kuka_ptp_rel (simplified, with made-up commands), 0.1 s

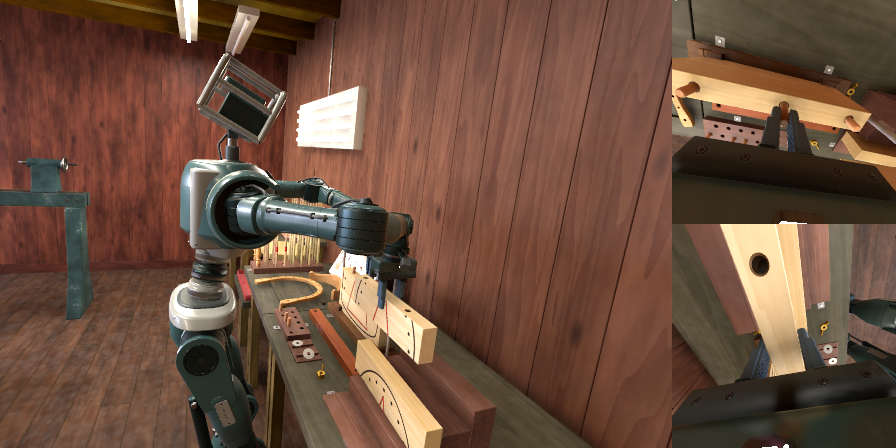R joints 99 62 -105 114 -89 82 -40, 414 -275 279, 0 0 -100, -100 -2 0, 38. L joints 90 15 -101 77 -88 80 -117, 509 35 241, 0 0 -100, 1 -100 0, 11. Torso joints 470. Base. Camera -55 -1059 653, 35 92 -19, 94 -34 8

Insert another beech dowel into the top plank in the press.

R: PTP_REL {A1 0.04, A2 0.06, A3 0.02, A4 0.08, A5 0.01, A6 0.03, A7 0.02}
R: GRIP(0.2)
L: PTP_REL {A1 0.05, A2 0.03, A3 0.01, A4 0.11, A5 0.00, A6 0.02, A7 0.08}
L: GRIP(0.0)
